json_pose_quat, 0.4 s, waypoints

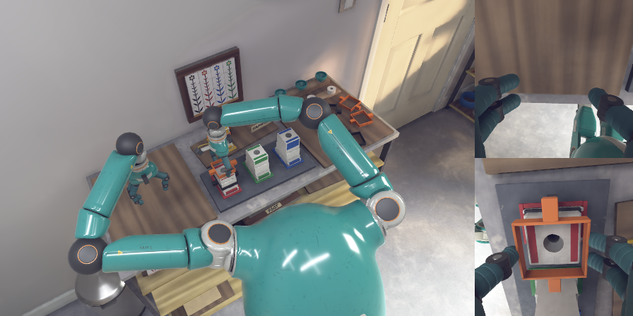R 432 173 134, 0 0 -100, 96 29 0, 66, tips 0 -43 145, 12 40 146, -12 40 146. L 339 416 181, 0 0 -100, 28 -96 0, 70, tips 0 45 145, 12 -43 147, -12 -43 147. Base. Camera -364 192 1117, 64 -6 -77, -19 -98 -8
{"right": {"position": [0.432, 0.173, 0.134], "rotation": [0.000, -0.597, -0.802, 0.000], "gripper": 0.066, "thumb": [0.000, -0.043, 0.145], "index": [0.012, 0.040, 0.146], "middle": [-0.012, 0.040, 0.146]}, "left": {"position": [0.339, 0.416, 0.181], "rotation": [0.001, -0.990, -0.144, -0.001], "gripper": 0.070, "thumb": [0.000, 0.045, 0.145], "index": [0.012, -0.043, 0.147], "middle": [-0.012, -0.043, 0.147]}, "base": [0.000, 0.000, 0.000]}

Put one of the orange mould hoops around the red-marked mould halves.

{"right": {"position": [0.433, 0.173, 0.131], "gripper": 0.051, "thumb": [0.000, -0.017, 0.140], "index": [0.012, 0.019, 0.143], "middle": [-0.012, 0.020, 0.143]}, "left": {"position": [0.338, 0.416, 0.181], "gripper": 0.071, "thumb": [0.000, 0.046, 0.145]}}
